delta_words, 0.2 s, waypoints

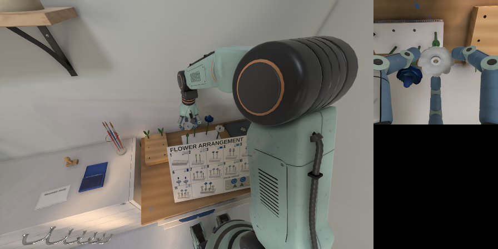R 6 478 453, -1 100 0, -95 -1 32, 53, tips 0 -34 147, 30 17 146, -30 17 146. Base. Camera 1509, 0 72 69, 100 0 0

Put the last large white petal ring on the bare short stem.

R left 1 down 20 away 3 close 15t500502499i497498499m503499499
